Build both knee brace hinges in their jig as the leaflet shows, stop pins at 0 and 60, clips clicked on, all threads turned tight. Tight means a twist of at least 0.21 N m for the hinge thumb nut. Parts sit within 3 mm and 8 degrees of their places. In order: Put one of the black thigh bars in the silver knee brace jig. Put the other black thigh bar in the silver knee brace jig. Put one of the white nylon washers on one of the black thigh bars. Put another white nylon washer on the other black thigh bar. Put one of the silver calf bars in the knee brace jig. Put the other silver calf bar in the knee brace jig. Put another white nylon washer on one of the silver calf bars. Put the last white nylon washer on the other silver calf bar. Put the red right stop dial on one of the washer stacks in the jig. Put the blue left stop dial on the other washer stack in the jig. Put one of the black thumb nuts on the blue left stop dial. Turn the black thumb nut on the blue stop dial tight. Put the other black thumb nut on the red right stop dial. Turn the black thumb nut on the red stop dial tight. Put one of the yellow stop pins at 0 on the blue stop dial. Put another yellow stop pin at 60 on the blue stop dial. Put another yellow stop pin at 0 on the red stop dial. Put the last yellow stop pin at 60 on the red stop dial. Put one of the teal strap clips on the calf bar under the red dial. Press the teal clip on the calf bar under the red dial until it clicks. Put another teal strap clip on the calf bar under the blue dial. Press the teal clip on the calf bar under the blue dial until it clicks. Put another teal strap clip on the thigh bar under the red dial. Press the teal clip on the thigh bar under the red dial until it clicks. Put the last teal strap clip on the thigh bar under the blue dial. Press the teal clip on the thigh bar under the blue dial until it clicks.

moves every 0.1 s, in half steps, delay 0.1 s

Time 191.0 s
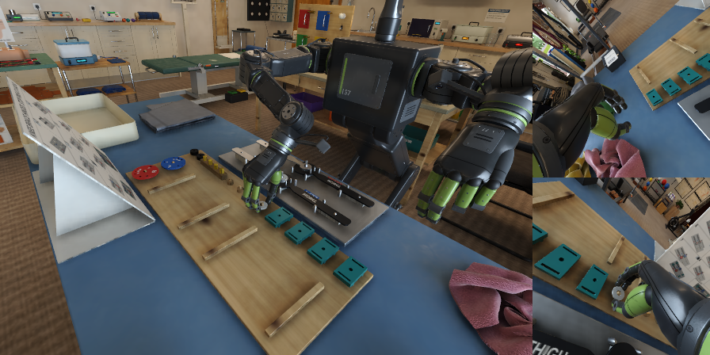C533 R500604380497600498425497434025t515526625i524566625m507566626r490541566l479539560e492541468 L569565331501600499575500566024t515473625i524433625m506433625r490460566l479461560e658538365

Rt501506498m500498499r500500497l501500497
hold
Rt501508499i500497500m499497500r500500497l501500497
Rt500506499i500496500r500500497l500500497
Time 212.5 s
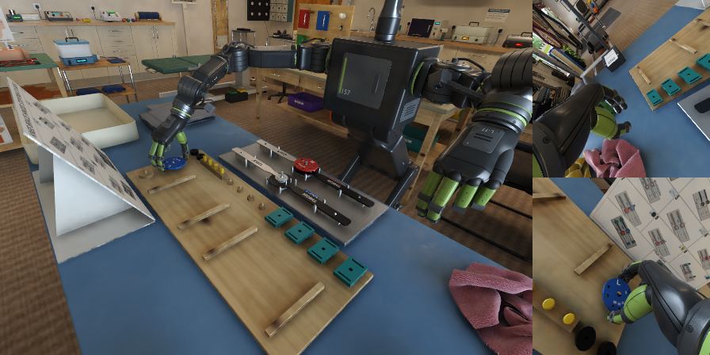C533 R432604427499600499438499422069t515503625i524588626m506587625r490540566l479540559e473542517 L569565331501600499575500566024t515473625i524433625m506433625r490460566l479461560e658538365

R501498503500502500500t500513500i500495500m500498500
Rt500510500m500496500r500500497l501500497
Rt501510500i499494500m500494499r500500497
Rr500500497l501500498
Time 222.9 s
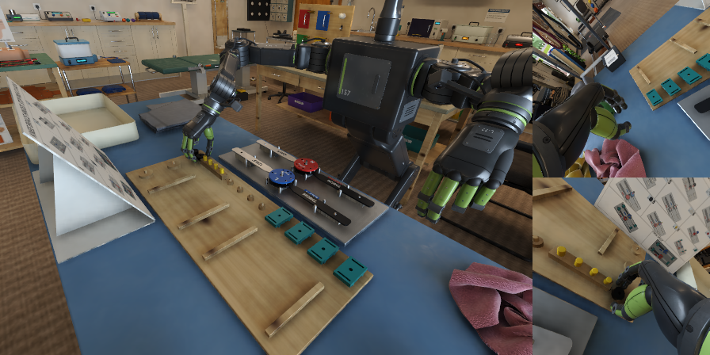C533 R451604439500600501425500434024t515526624i524566626m507565625r490540566l479539560e473540530 L569565331501600499575500566024t515473625i524433625m506433625r490460566l479461560e658539365

Rt500501500m500499500
Rt500507497i499496498m499497498r500500498l500500498
Rt501514496i499493498m499494497r500500497l501500497
Rt501516495i499492497m499493497r500500497
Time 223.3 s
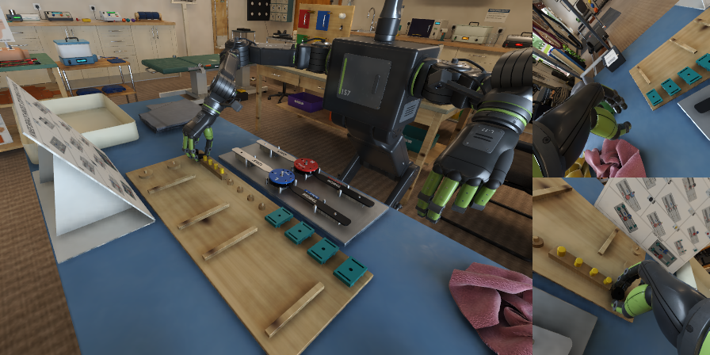C533 R451604439500600501425500434021t515527624i524564625m506564625r490540565l478539559e473540530 L569565331501600499575500566024t515473625i524433625m506433625r490460566l479461560e658539365

Rt502516496m500493498r500500497l501501497
Ri498491498m500492498r500500497
Ri498492498r500500497l500500498
Rt501515496r500500497l500500498
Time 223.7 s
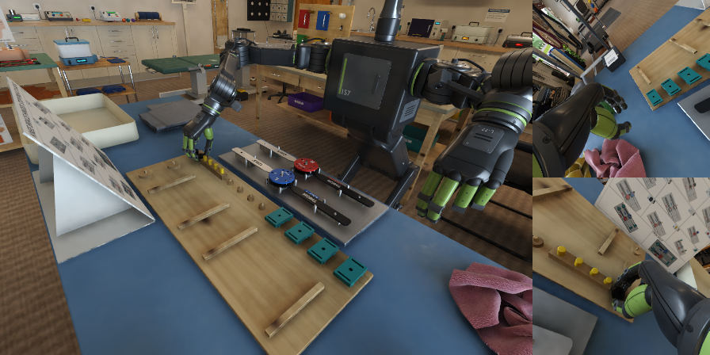C533 R451604439500600501425500434020t515528624i524563625m506563625r490540561l479540555e473540530 L569565331501600499575500566024t515473625i524433625m506433625r490460566l479461560e658539365

hold
R501496503i499491497m500493497r500501497l500501498
R501488503
R502476501500498500500
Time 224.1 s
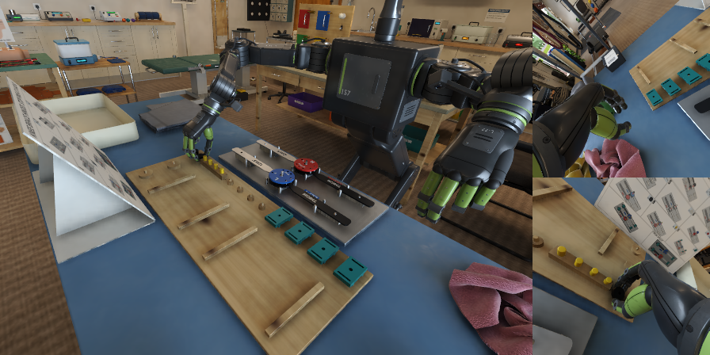C533 R451604439500600501425500434019t515528624i524563625m506563625r490541558l479540553e473539530 L569565331501600499575500566024t515473625i524433625m506433625r490460566l479461560e658539365

R507460499500490500500r499501498l500501498
R516446493500484500500e501474503
R540444481500480500500e500470494
R567450469500480500500r500502499
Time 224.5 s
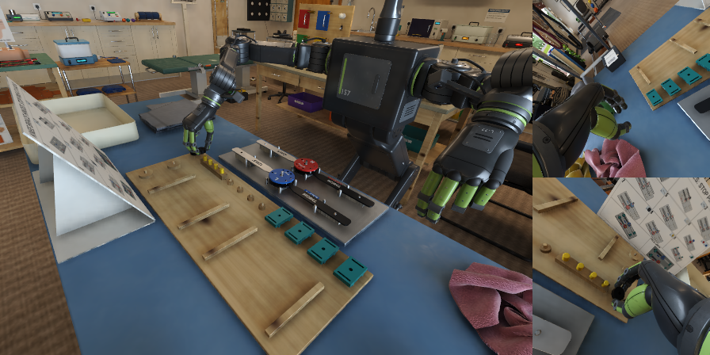C533 R453595438500600501430500428019t515528624i524563625m506563625r490542556l478542551e473535531 L569565331501600499575500566024t515473625i524433625m506433625r490460566l479461560e658538365

R583466460500480500500
R589480456500480500500
R591492455500480500500
R591498455500480500500
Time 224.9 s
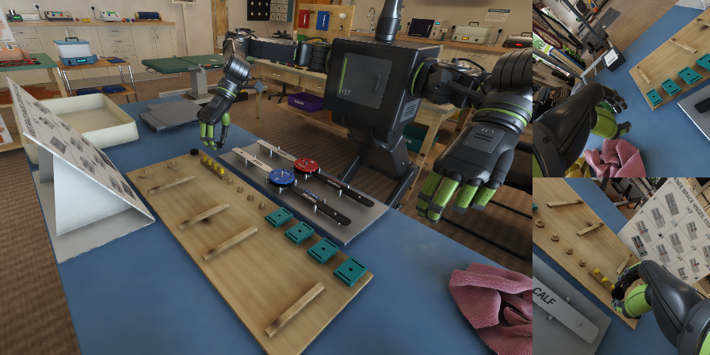C533 R471589428499600501442500419019t515528624i524563625m506563625r490543556l478542551e473532522 L569565331501600499575500566024t515473625i524433625m506433625r490460566l479461560e658538365

R591500457501480498500
R589498456501478498500e504490441
R591498457498478499500
R591498457498480499500
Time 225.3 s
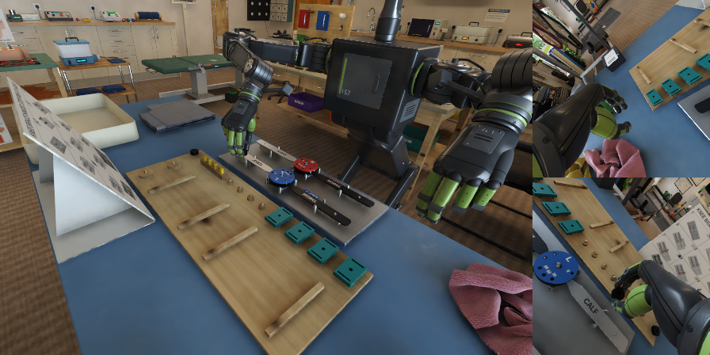C533 R490589418500600501456501410019t515528624i524563625m506563625r490543556l478542551e474531509 L569565331501600499575500566024t515473625i524433625m506433625r490460566l479461560e658539365

R586500457500480500500
R580500461500480500500
R568500469498480499500
R552500478498482499500
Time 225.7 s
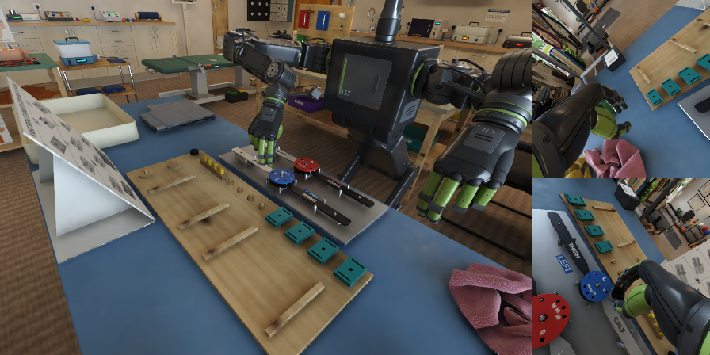C533 R509589408500600501470501405019t515528624i524563625m506563625r490543556l478542551e476531496 L569565331501600499575500566024t515473625i524433625m506433625r490460566l479461560e658539365

R529504488498488499500
R510508497
hold
hold
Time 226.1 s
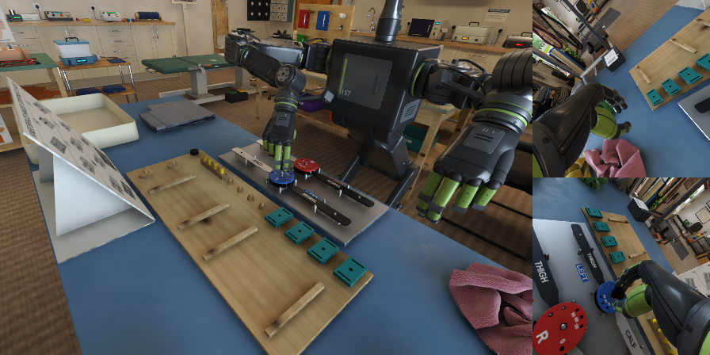C533 R514591405500600500477500403019t515528624i524563625m506563625r490543556l478542551e477532493 L569565331501600499575500566024t515473625i524433625m506433625r490460566l479461560e658539364

hold
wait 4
R500500500
R500506500
R500508500
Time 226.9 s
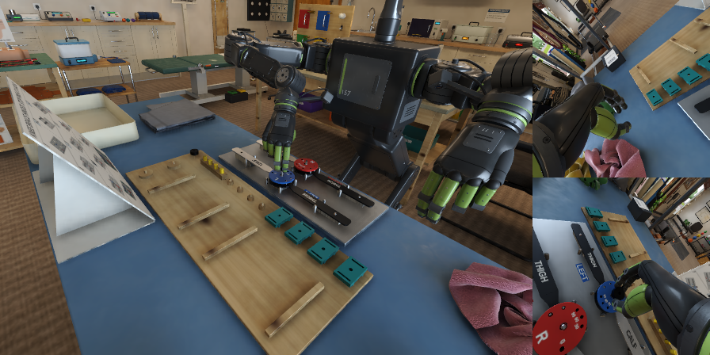C533 R514591405500600500477500403019t515528624i524563625m506563625r490543556l478542551e477533493 L569565331501600499575500566024t515473625i524433625m506433625r490460566l479461560e658539365

R499508502
R499506502
R499506502
R501508503
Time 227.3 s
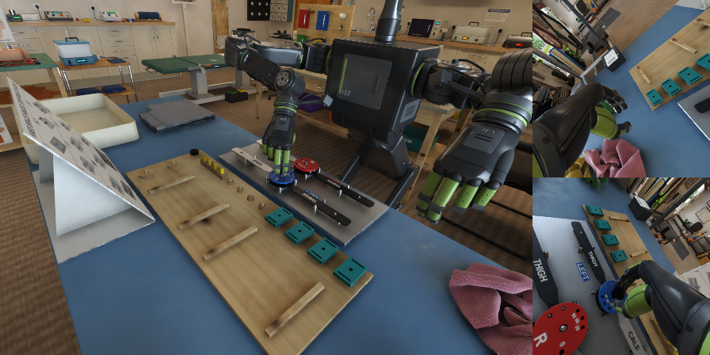C533 R514593405500600500477500403019t515528624i524563625m506562625r490543556l478542551e477534492 L569565331501600499575500566024t515473625i524433625m506433625r490460566l479461560e658539365

R501508503
R501506503
R501498503
hold
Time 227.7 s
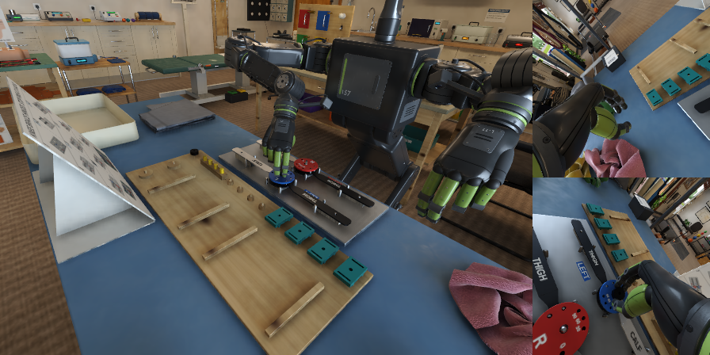C533 R514594405500600500477500403019t515528624i524563625m506562625r490543556l478542551e477535492 L569565331501600499575500566024t515473625i524433625m506433625r490460566l479461560e658539364

R499498502
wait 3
R500498504500544500500t501519494m500492496
R500498504500588500500t501521493i498490497m500491496
R502498501499608502500
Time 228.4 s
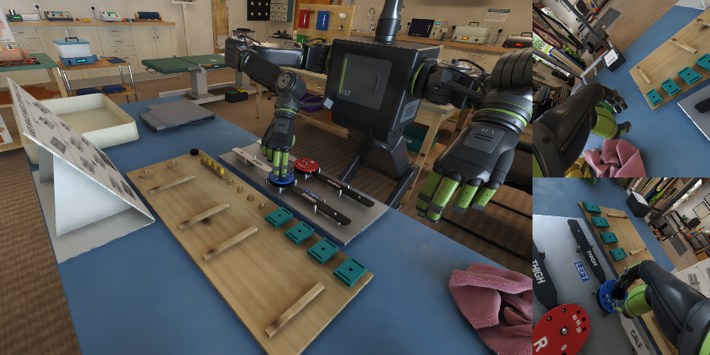C533 R514594405500600500456500410019t514528624i524563625m506563625r490543556l478542551e480535487 L569565331501600499575500566024t515473625i524433625m506433625r490460566l479461560e658539365

R502498501499612502500t503521493m499490496
R501498503499612502500
R503498503502612501500e567484415
R503498503502612501500e573462421
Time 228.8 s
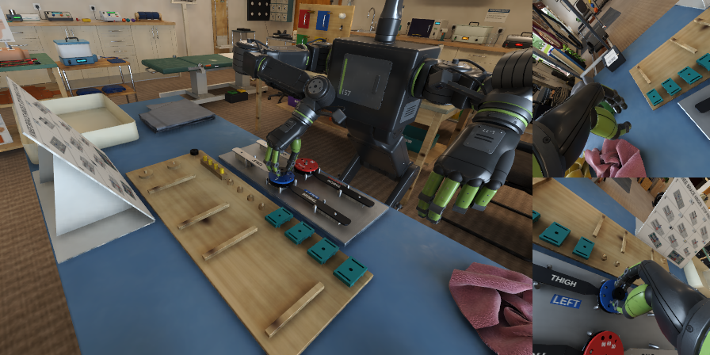C533 R514594405500600500404500471019t514529624i524563625m506563625r490543556l478542551e491534468 L569565331501600499575500566024t515473625i524433625m506433625r490460566l479461560e658539364

R503498503499612502500t503520494
R500498504499612502500e559514444
R500498504500612500500t503519494i499491497e555504453
R501498503500612500500
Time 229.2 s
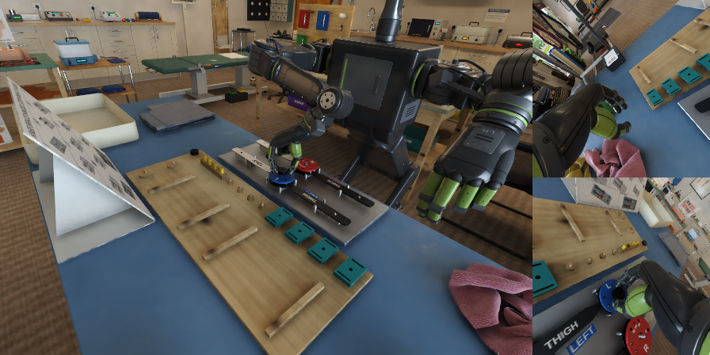C533 R513594405500600500415500552019t514529624i524563625m506563625r490543556l478542551e503533457 L569565331501600499575500566024t515473625i524433625m506433625r490460566l479461560e658539364

R501498503500610500500t503518495m500491496
R503498503500610500500t503517495
R501496503500610500500
R501496503498610499500
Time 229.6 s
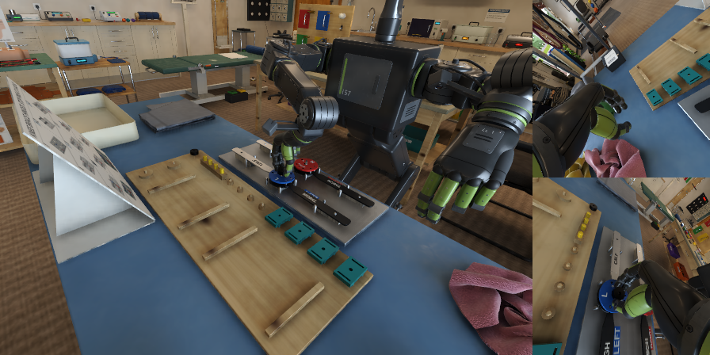C533 R513594405499600501482499598019t515528624i524563625m506563625r490543556l478542551e511532451 L569565331501600499575500566024t515473625i524433625m506433625r490460566l479461560e658539364

R501496503498610499500t503519494
R500498504498610499500e458530524
R499498504500610500500
R499498504500610500500t503520494i498490497m499490496
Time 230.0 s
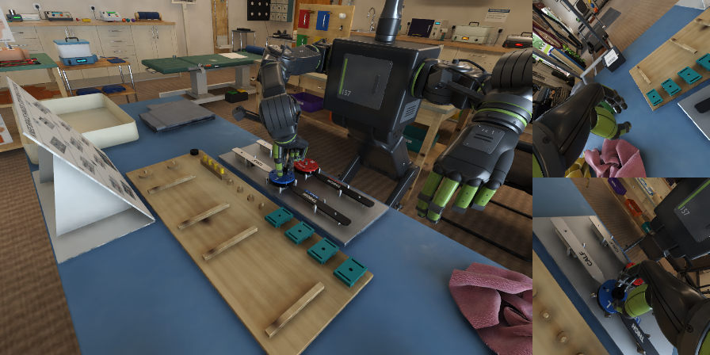C533 R513595405500600500560500580019t515528624i524563625m506563625r490543556l478542551e503537457 L569565331501600499575500566024t515473625i524433625m506433625r490460566l479461560e658539364

R500496504500610500500
R500496504500612500500
R499498504498612499500
R499498504497610501500
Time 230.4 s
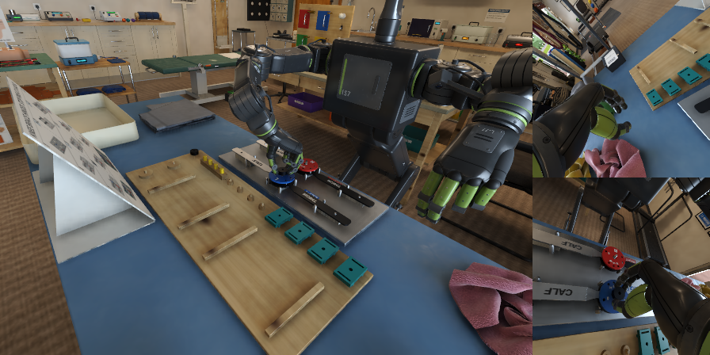C533 R513595405499600501600500509019t515528624i524563625m506563625r490543556l478542551e486537474 L569565331501600499575500566024t515473625i524433625m506433625r490460566l479461560e658539364

R499498504499610502500t502516495i498492497m500493497
R499498502499606502500t501506499i499497499m500497499
R501498503497598501500t500499500i500501500m500501500e487422553
Rt500497500i500503500m500503500
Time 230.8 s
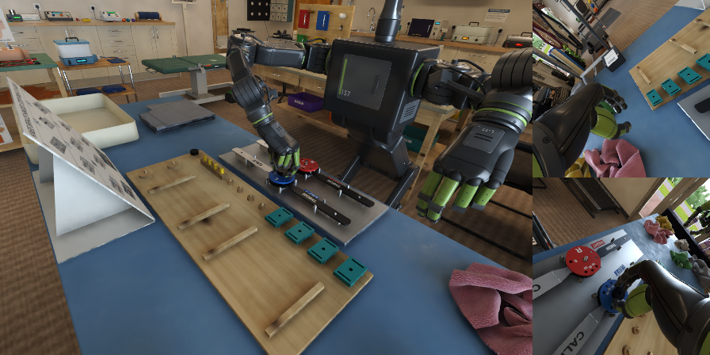C533 R513595405499600501575501434020t515527624i524563625m506563625r490543556l478542551e479526490 L569565331501600499575500566024t515473625i524433625m506433625r490460566l479461560e658539365

R500496504498476499500t500496500i500505500m500505500
R499498504500422500500t500496500i500506500m500506500r500499502l500499501
R499498502501400498500t500498500r500498506l500498505
R501496503501390498500r500498504l500499504
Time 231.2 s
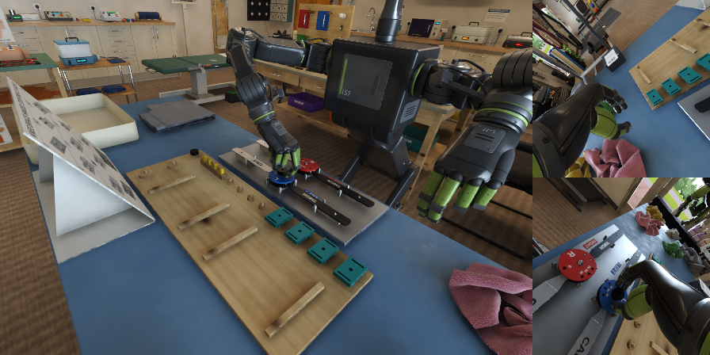C533 R513594405499600500588501453031t515523624i524569625m506569625r490543557l478541551e481533484 L569565331501600499575500566024t515473625i524433625m506433625r490460566l479461560e658539364

R505496504500388500500r500499507l501499506
R505496504500388500500r500499505
R503498503500386500500r500499505l501499504
R500498504502388501500r500500502
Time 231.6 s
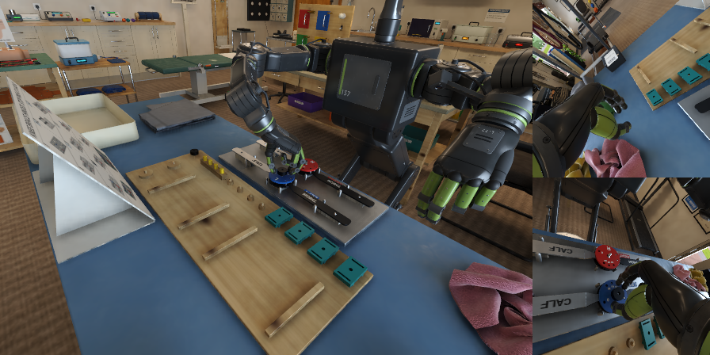C533 R513594405500600500594500533032t515523624i524571625m506570625r490540564l479539558e495538464 L569565331501600499575500566024t515473625i524433625m506433625r490460566l479461560e658539365

R500498504501388503500r500500501
R500498504501388503500e575486446
R501496503501388503500e563470461
R500496504501388503500
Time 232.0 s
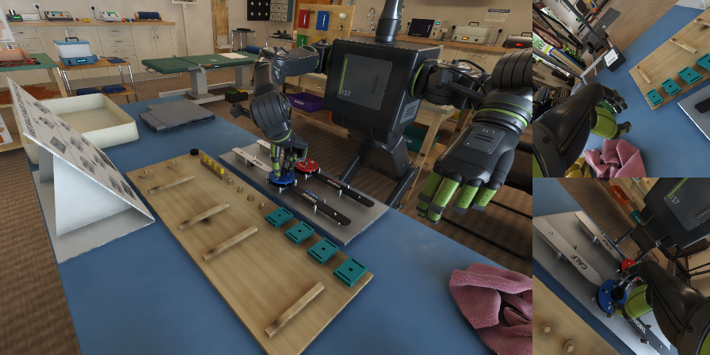C533 R513594405501600500539500592032t515523624i524571625m506570625r490540566l479539559e509535452 L569565331501600499575500566024t515473625i524433625m506433625r490460566l479461560e658538364

R500498506501388503500
R499500504499388502500e494486504
R497498503499388502500e474502516
R499496504500390500500e462506526
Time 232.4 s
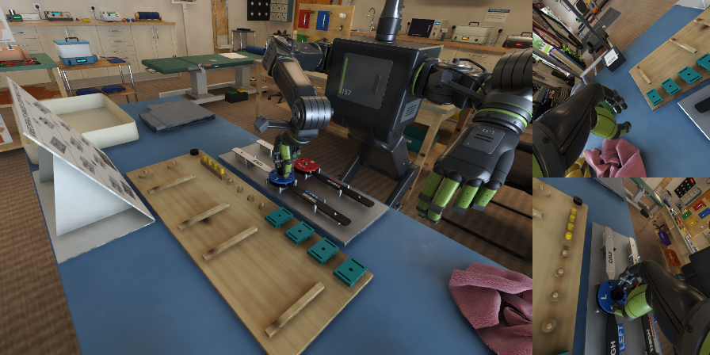C533 R513594405500600500457500590032t515523624i524571625m506570625r490540566l479539560e508531454 L569565331501600499575500566024t515473625i524433625m506433625r490460566l479461560e658539364

R499496502500390500500e458506529
R499498502500390500500e453502537
R499498502499390502500e454474544
R499498502499390502500
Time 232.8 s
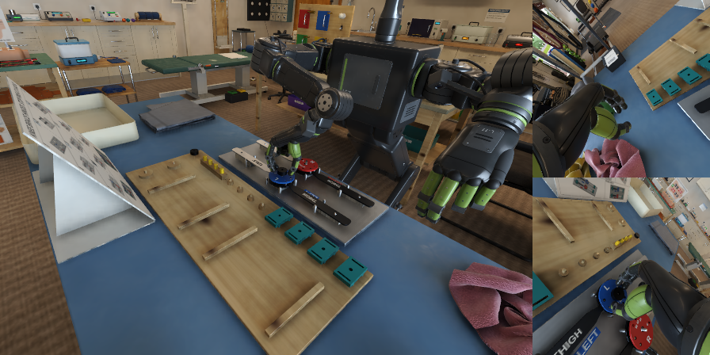C533 R513594405500600500404500529032t515523624i524571625m506570625r490540566l479539560e498529462 L569565331501600499575500566024t515473625i524433625m506433625r490460566l479461560e658539364

R501498503502390501500
R499498502501390498500
R499500504501390498500
R499500504500390500500t500504500i500495500m501496500
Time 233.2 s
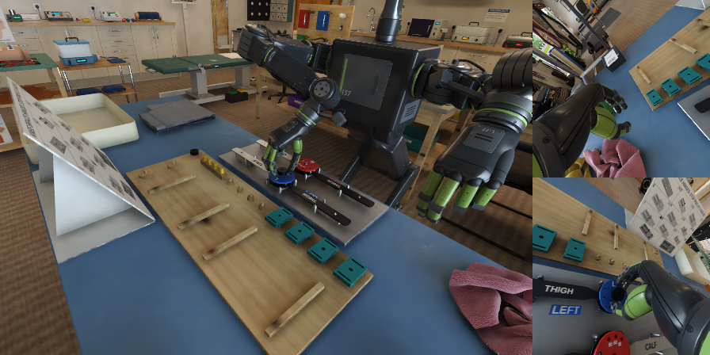C533 R513594405500600501415500448032t515523624i524571625m506570625r490540566l479539560e486524477 L569565331501600499575500566024t515473625i524433625m506433625r490460566l479461560e658539364

R499500502500392500500
R499498502501402498500t500504500i500495500m500496500
R497498501499440497500t500504500i500495500m500496500
R497498501499478497500i500499500m500496500
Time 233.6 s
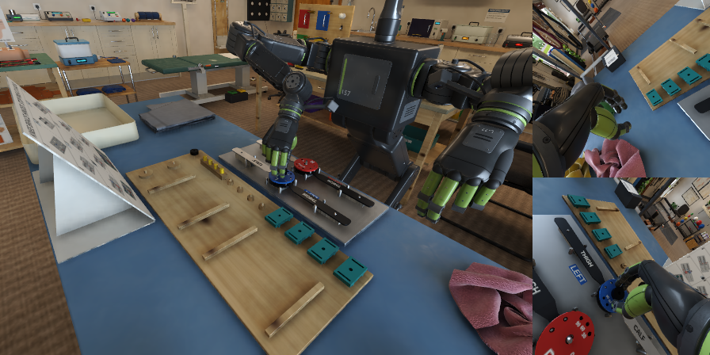C533 R514594405499600501473500404024t515527624i524566626m506566625r490540566l479539560e479524491 L569565331501600499575500566024t515473625i524433625m506433625r490460566l479461560e658539364

Rt500504499i499498499m500499499
Rt501515496i499493498m499495498r500500498l500501498
R499500502498502499500t502522492i498489496m499491496r500500497l501500497
Rt502522493r500500497l501500497
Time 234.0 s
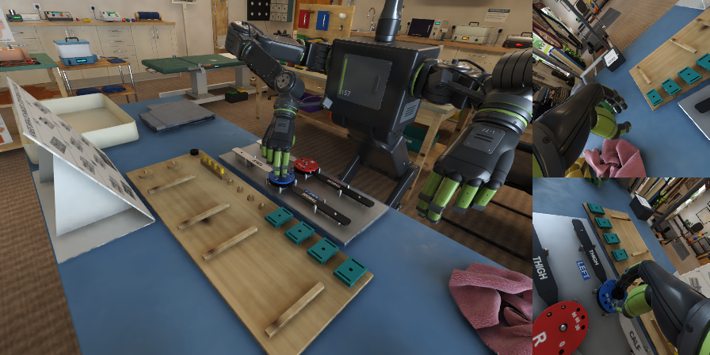C533 R514594405500600500477500403020t515529624i524564625m506564625r490540565l479539558e479525491 L569565331501600499575500566024t515473625i524433625m506433625r490460566l479461560e658539365

R499498502t502522493i498488497m500489496r500500497l501500497
R499498502500524500500t502521493r500500497
R501498503502566501500r500500497l500500498
R501500503500596500500t502520493m500490496r500500497l500500498
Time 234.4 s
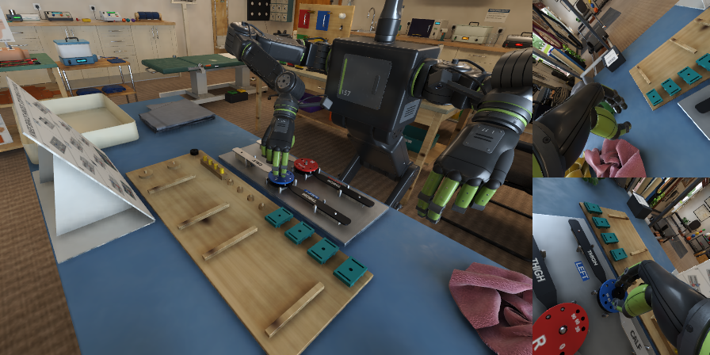C533 R513594405500600500464500407019t515530624i524564626m506564625r490540561l479539555e481525487 L569565331501600499575500566024t515473625i524433625m506433625r490460566l479461560e658539364

R501498503499608502500t503521493l500500498
R501498503499612502500t503522492i498489496m500489496r500501497l500501498
R501498503500612500500
R503498503500612500500t504521493m500490496l500501499e560514425
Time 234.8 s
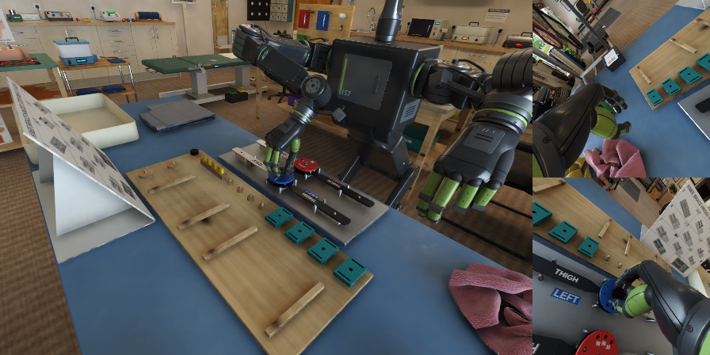C533 R513594405500600500408500461019t514530624i523563625m506564625r490541558l479540552e491527470 L569565331501600499575500566024t515473625i524433625m506433625r490460566l479461560e658539364

R503498503500612500500t504520494i499490497r499501499l500501499e557528434
R503498503500612500500e550548445
R500498504502612501500e552532452
R500498504502612501500t504519494i498491497m499491496r500502499l500501499
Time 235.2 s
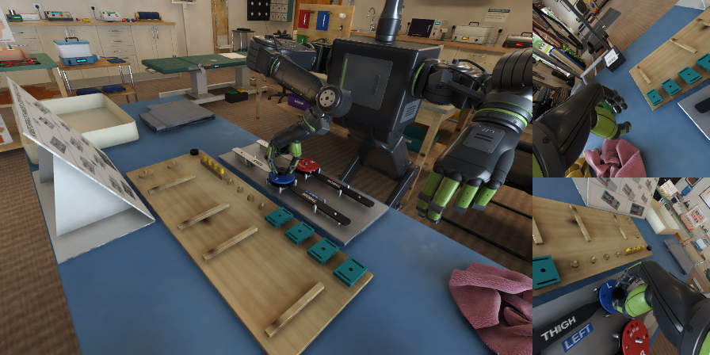C533 R513594405500600500410500543019t514529624i524563625m507564625r490542557l478541551e502533458 L569565331501600499575500566024t515473625i524433625m506433625r490460566l479461560e658539364

R501498503500610500500t503518494m499491497
R501498503500610500500
R501498503499610502500
R501498503497610501500
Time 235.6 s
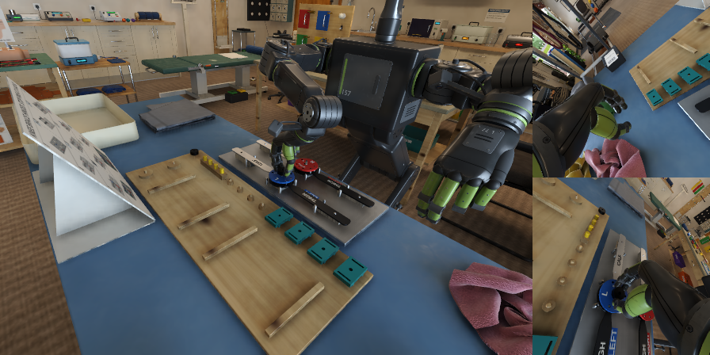C533 R513595405500600501472499596019t514529624i524563625m506564625r490543556l478542550e511532452 L569565331501600499575500566024t515473625i524433625m506433625r490460566l479461560e658539364

R501498503498610499500
R501498503498610499500
R499498502500610500500
R501498503500610500500t503512497i499493498m500494498e436518547
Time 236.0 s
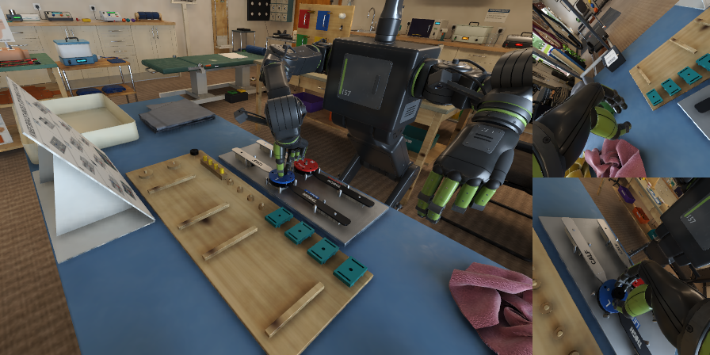C533 R513595405499600500552500586019t515529624i524563625m506564625r490543556l478542550e505536455 L569565331501600499575500566024t515473625i524433625m506433625r490460566l479461560e658539364

R500498504500612500500t503513497
R499498504498612499500t502512497e413514582
R499498504500610500500t502515496i498493498
R499498504499610502500t502517495i498492497m500493497
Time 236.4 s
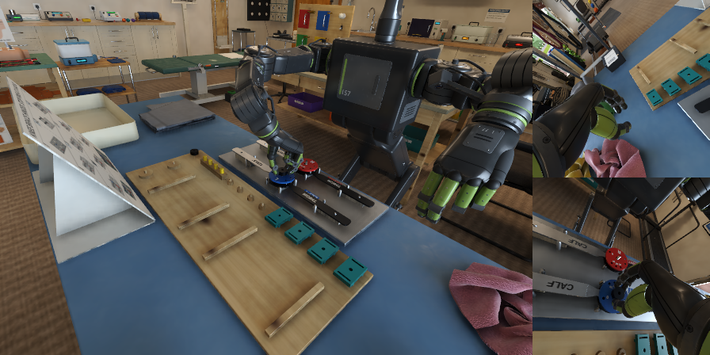C533 R513595405500600501598500519019t515529624i524563625m506564625r490543556l478542550e488538472 L569565331501600499575500566024t515473625i524433625m506433625r490460566l479461560e658538365

R499498504499612502500t503518494i498491497m500492496
R499498504497610501500t502510497i499495498m500495498
R499498502497602501500t500501500i500499500m500499500
R501498503497580501500t500498500i500502500m500502500e493428538
